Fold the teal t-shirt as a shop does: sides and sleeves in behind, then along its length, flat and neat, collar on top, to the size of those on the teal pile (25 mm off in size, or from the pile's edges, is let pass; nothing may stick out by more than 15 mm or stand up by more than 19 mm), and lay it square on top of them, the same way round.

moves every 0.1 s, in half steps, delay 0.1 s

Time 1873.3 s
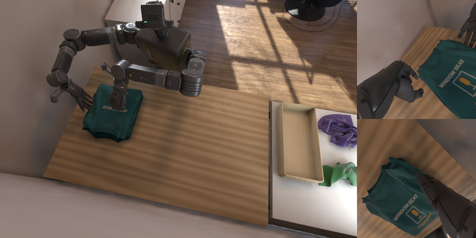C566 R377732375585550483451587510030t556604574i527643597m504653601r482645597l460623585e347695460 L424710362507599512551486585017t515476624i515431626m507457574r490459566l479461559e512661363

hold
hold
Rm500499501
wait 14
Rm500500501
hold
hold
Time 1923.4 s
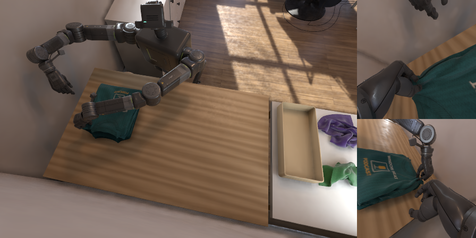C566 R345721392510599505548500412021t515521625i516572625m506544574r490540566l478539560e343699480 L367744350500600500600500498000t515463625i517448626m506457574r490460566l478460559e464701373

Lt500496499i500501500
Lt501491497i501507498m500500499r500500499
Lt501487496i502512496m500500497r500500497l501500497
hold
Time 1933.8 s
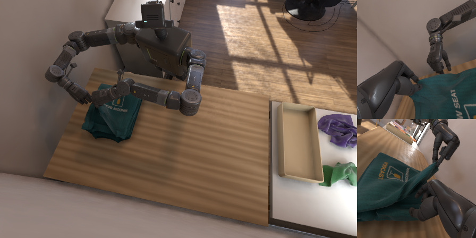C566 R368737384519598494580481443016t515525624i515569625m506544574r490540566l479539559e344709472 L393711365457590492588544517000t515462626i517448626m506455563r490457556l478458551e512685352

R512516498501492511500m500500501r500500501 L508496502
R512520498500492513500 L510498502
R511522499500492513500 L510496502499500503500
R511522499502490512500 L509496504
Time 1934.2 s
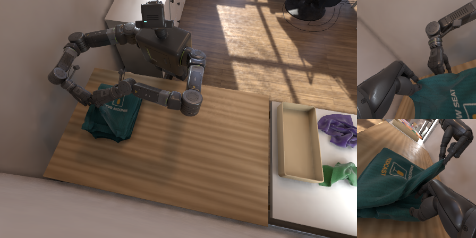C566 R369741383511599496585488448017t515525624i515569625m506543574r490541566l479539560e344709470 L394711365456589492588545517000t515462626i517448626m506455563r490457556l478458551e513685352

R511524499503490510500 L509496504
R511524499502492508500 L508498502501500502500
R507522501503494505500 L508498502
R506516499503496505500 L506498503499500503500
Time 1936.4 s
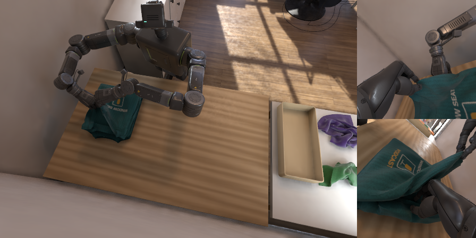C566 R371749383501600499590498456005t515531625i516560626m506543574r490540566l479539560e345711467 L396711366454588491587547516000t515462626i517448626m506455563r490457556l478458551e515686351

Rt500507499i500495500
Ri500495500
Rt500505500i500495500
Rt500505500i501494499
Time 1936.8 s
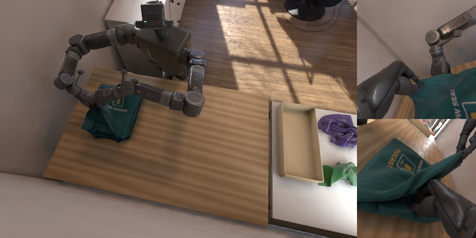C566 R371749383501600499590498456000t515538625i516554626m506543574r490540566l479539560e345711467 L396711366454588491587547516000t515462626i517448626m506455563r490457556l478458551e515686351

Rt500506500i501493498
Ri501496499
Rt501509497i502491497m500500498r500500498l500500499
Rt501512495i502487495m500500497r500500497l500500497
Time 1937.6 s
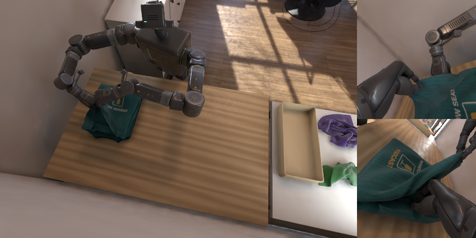C566 R371749383502600499590498456000t515538625i517552626m506543570r490540562l479539556e345711467 L396711366454588491587547517000t515462626i517448626m506455563r490457556l478458551e515686351

Rm500500497r500500497l500500498
Rm500500497l500500498
Rm500500497r500501497l500500498
Rm500500497l500501498
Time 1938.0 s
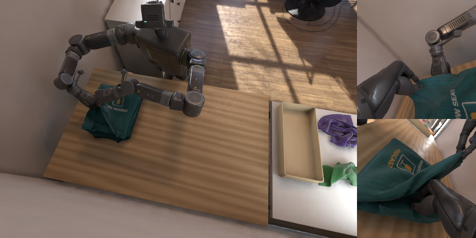C566 R371749383502600499590498456000t515538625i518552626m506544567r490540559l479540553e345711467 L396711366454588491587547516000t515462626i517448626m506455563r490457556l478458551e515686351

Rm500500497r499501498
Rm500501498r499501498l500501499
Rl500501499
Rm500501499r500501499
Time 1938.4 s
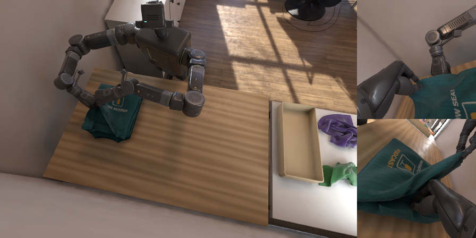C566 R371749383502600499590498456000t515538625i518552626m506544563r490542556l478541551e345711467 L396711366454588491587547516000t515462626i517448626m506455563r490457556l478458551e515686351

Rr500502499
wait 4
R504496500498500496500
R504490500496500493500
R507486501494500489500
R509484500494500489500
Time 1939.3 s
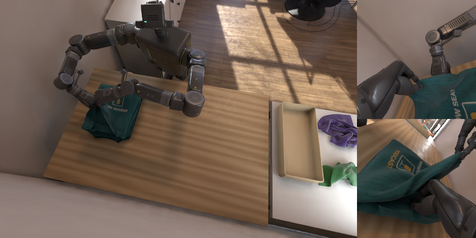C566 R372748383504600498590496456000t515538625i518552626m506545563r490543556l478541551e345711467 L396711366454588491587547516000t515462626i517448626m506455563r490457556l478458551e515686351

R509484500494500489500
R507486501495500491500
hold
hold
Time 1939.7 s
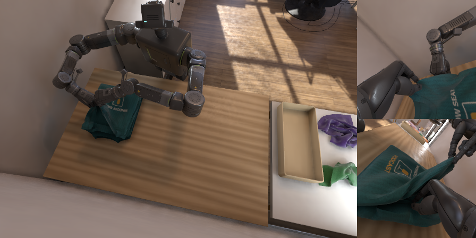C566 R373745382512599494589487456000t515538625i518552626m506545563r490543556l478541551e345712468 L396711366454588491587547516000t515462626i517448626m506455563r490457556l478458551e515686351

hold
hold
R504498500498500496500
R507498501497500495500e499498503
R509498500497500495500
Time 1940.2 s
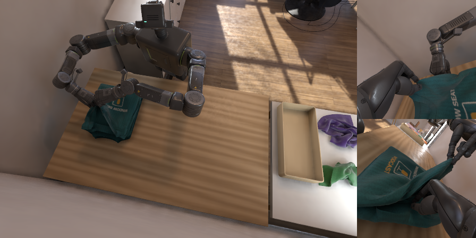C566 R373745382514599493589485456000t515538625i518552626m506545563r490543556l478541551e345713469 L396711366454588491587547516000t515462626i517448626m506455563r490457556l478458551e515686351

R511498499496500493500
R511500499495502491500
R512500498495502491500
R512500498494500489500
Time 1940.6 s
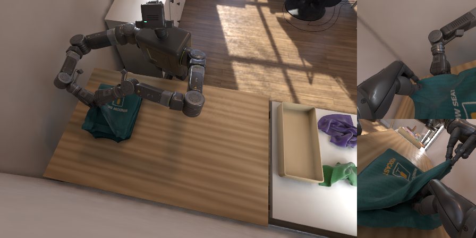C566 R375746382519598490587478456000t515538625i518552626m506545563r490543556l478541551e345713470 L396711366454588491587547516000t515462626i517448626m506455563r490457556l478458551e515686351

R514500497494500489500
R514502497494500489500
R517502498494500489500
R517502498494500489500
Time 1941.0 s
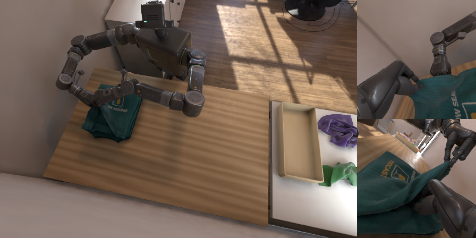C566 R379746381528595486585469458000t515538625i518552626m506545563r490543556l478541551e345717471 L396711366454588491587547516000t515462626i517448626m506455563r490457556l478458551e515686351

R518502495494500489500
R518502495494500489500
R516502496494500489500
R515504499495500491500
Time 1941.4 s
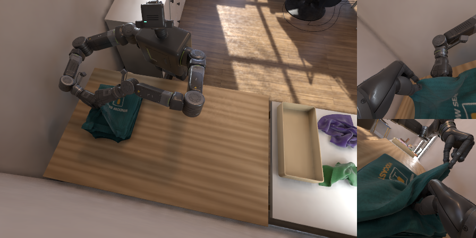C566 R382747380535592482582461459000t515538625i518551626m506545563r490543556l478541551e345719471 L396711366454588491587547516000t515462626i517448626m506455563r490457556l478458551e515686351

R515504499496500493500
R514502497496500493500
R512504498497498495500
R508504498
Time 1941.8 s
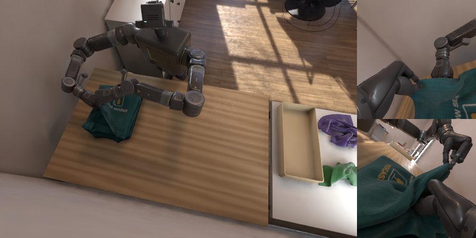C566 R384748379540590480580455460000t515538625i518551626m506545563r490543556l478541551e346721472 L396711366454588491587547516000t515462626i517448626m506455563r490457556l478458551e515686351

hold
R504502500
hold
hold
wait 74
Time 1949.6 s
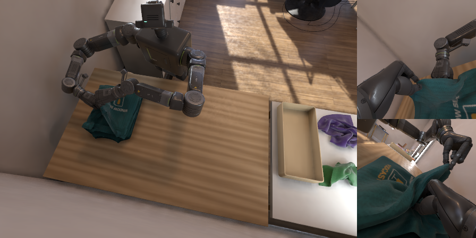C566 R385748379540589480580455461000t515538625i518551626m506545563r490543556l478541551e346722471 L396711366454588491587547516000t515462626i517448626m506455563r490457556l478458551e515686351

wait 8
Rt501512496i501490496m500500501
Rt501504498i500498499m500499504r500498502l501499503
Rt500495499i498510500m500498508r500498507l501498507
Rt500490499i497516500m500500506r500498506l500499505
Rt500489499i497517499m500500506l500499503
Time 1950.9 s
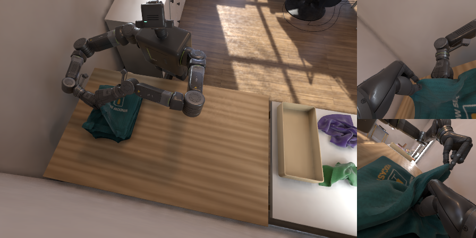C566 R385748379540589480580455461000t515536624i517554626m506543568r490541560l479540555e346722471 L396711366454588491587547517000t515462626i517448626m506455563r490457556l478458551e515686351

Rt500488500i499510499m500500502r500500502l500500502
Rt500489501i500503500m500500502r500500502
Rt500489502m500500502r500500502l500500502
Rt500497501r500499503
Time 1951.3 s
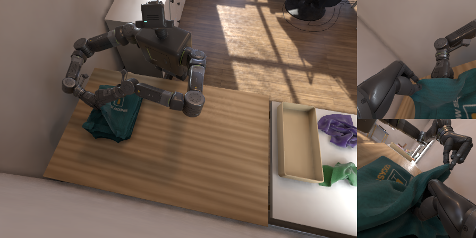C566 R385748379541589480580455461010t515531623i515567625m506543573r490541564l478539558e346722471 L396711366454588491587547517000t515462626i517448626m506455563r490457556l478458551e515686351

Rt501503500i501495499m500500499r500499500l501500500
R499502503t501506499i501493498m500500497r500500497l501501497
Rt501505500r500500497
R501498502m500500497r500500497
Rt500500501i500500501m500500497r500500497l500500498
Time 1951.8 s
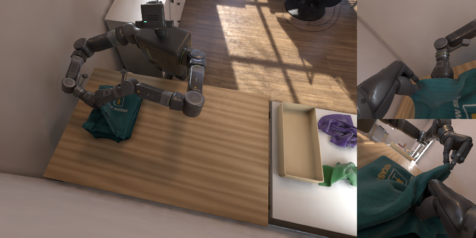C566 R384748379540589480580455461001t516536622i516561623m507543570r490540562l479540556e346722471 L396711366454588491587547516000t515462626i517448626m506455563r490457556l478458551e515686351

R501496502t500498501i500502501m500500497l500500498
R501494502m500500497r500501498
R501492502i499501501m500500499r500501500
R500490500t500498501i499501501m500500501r500501501l500500501
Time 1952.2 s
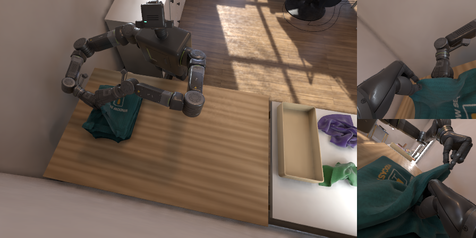C566 R384748379540589480580455461002t515536623i516562624m507543567r490541560l479540554e346722471 L396711366454588491587547516000t515462626i517448626m506455563r490457556l478458551e515686351

R498488501i499501500m500500503r500500502l500499502
R498486501m500500504r500500503
R498484501l501499502
R496484500501502502500t500493501i500503501m499500505r500499505l501499504
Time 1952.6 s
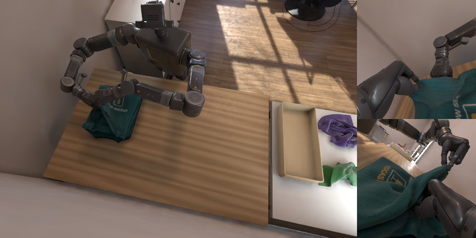C566 R384746379540589480580455461005t515534624i515564625m507543569r490541562l478540556e346721471 L396711366454588491587547516000t515462626i517448626m506455563r490457556l478458551e515686351

R494484501503504505500m500499503r500499503
R489484501505504509500m500500502r500500502l500500502e496480497
R486484503505502509500t500498500m500501501e495478496
R480482501505502509500 Le496496502
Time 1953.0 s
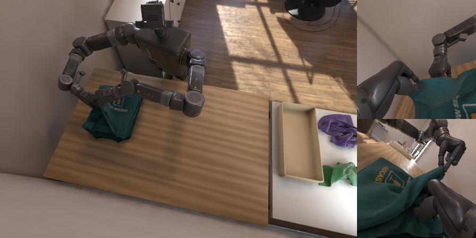C566 R381743379537591481581459458012t515528625i515566626m507543573r490540566l479539559e345718471 L396711366454588491587547516000t515462626i517448626m506455563r490457556l478458551e515686351

R479482502506504511500
R479480502506504511500
R479484502506506511500
R478482498507508510500
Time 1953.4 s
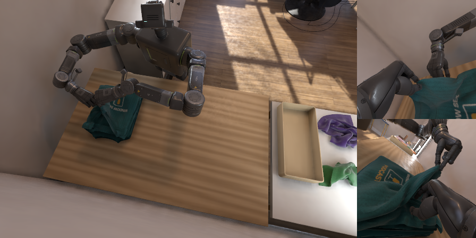C566 R375739380529594484583467454013t515527625i515567626m506544574r490541566l479539559e345713471 L396711366454588491587547516000t515462626i517448626m506455563r490457556l478458551e515686351

R478482498510510511500
R480480497510512511500
R481478494510514511500
R478478493513516511500
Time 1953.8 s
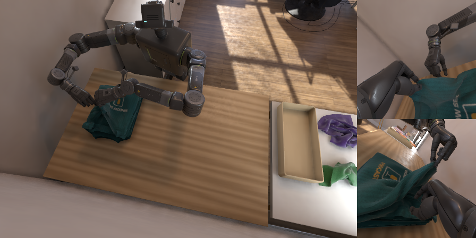C566 R371736379522597488581475447013t515527625i515567626m506544574r490541566l479539559e344710470 L396711366454588491587547517000t515462626i517448626m506455563r490457556l478458551e515686351

R477478492513516511500
R477476492512514510500
R481480494509512509500
R492488498
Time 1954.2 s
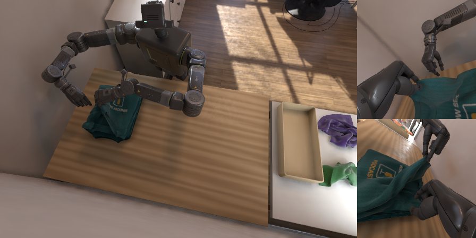C566 R365732378514599495576487436013t515527625i515567626m506544574r490541566l479539559e345705467 L396711366454588491587547516000t515462626i517448626m506455563r490457556l478458551e515686351

hold
hold
R500496491501504502500
R494496480503508501500t500494500i500506500
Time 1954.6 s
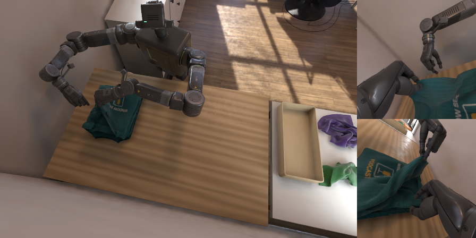C566 R363731377511599497574489434013t515527625i515567626m506544574r490541566l479539559e345704467 L396711366454588491587547516000t515462626i517448626m506455563r490457556l478458551e515686351

R493494474503510501500
R494494472504512503500
R492494468504514503500
R490494464504516503500
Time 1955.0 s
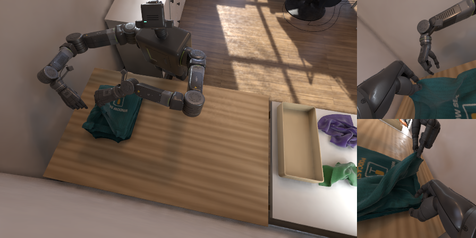C566 R361731372510599499569492428021t515522625i516572626m506544574r490541566l479539559e346703462 L396711366454588491587547516000t515462626i517448626m506455563r490457556l478458551e515686351

R489494463504518503500
R491494462504518503500
R491496462504518503500e513484468
R491496462504518503500
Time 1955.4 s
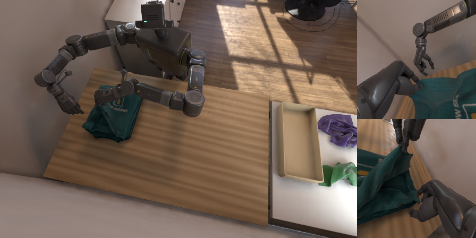C566 R358730363509600501559495419022t515522625i515572626m506544574r490541566l479539559e349700454 L396711366454588491587547517000t515462626i517448626m506455563r490457556l478458551e515686351

R494498463504520503500
R496498463501520502500
R497500468501518502500
R495500469503518501500
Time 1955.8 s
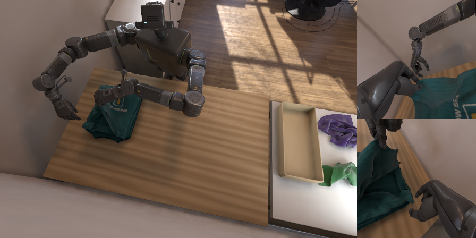C566 R357730356508600502548498412022t515522625i515572626m506544574r490541566l479539559e351699449 L396711366454588491587547516000t515462626i517448626m506455563r490457556l478458551e515686351

R497500472503516501500
R499500476501514502500
R499500480501512502500
R501500484500510500500
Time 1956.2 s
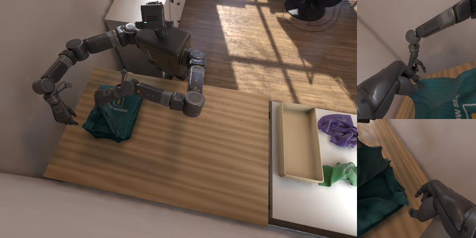C566 R355731349508600503537500407022t515522625i515572626m506544574r490541566l479539559e354698444 L396711366454588491587547516000t515462626i517448626m506455563r490457556l478458551e515686351

R502500490500506500500
R502498499
hold
hold
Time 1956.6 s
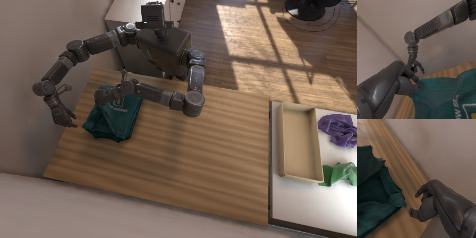C566 R355731347508600503532500405022t515522625i515572626m506544574r490541566l479539559e355698442 L396711366454588491587547516000t515462626i517448626m506455563r490457556l478458551e515686351

R519508497500502500500
R534516491
R538520491500502500500
R535520493500504500500
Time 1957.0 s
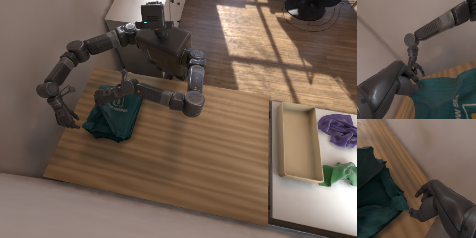C566 R360734345508600503531500405022t515522625i515572626m506544574r490541566l479539559e355699442 L396711366454588491587547517000t515462626i517448626m506455563r490457556l478458551e515686351

R530520493e503504496
R522518495500502500500
R514518497
R507520501500502500500
